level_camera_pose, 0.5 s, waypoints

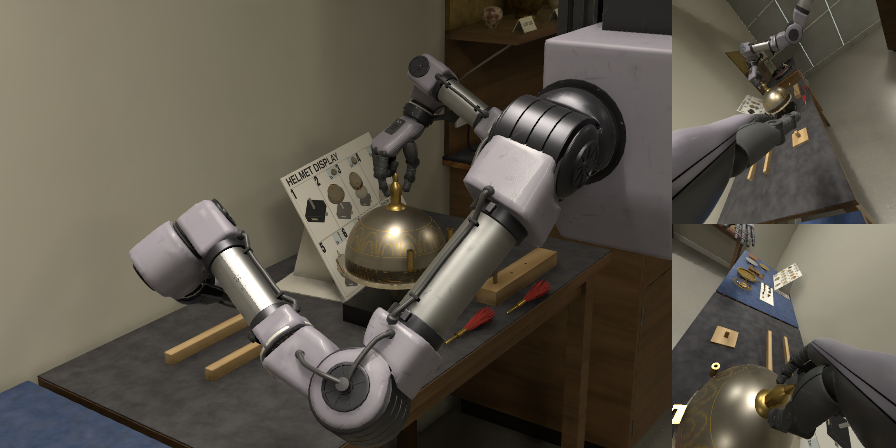R 100 611 1902, 0 100 1, -91 1 -42, 18, tips 14 23 124, 22 70 126, 5 44 74, -11 40 65, -27 38 59. L -160 630 1279, 6 98 18, -39 19 -90, 42, tips 69 -88 86, 30 -140 101, 5 -149 106, -20 -141 101, -44 -119 89. Base. Camera 1674, -1 34 94, 100 3 0
R525653725500600501409501458018t500500500i500500500m500500500r500500500l500500500 L460657570506598518461519410042t500500500i500500500m500500500r500500500l500500500 B500500500

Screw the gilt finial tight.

R525653725500600500430500429018 L460657570506598518461519410041m500500501r500499500l500500499
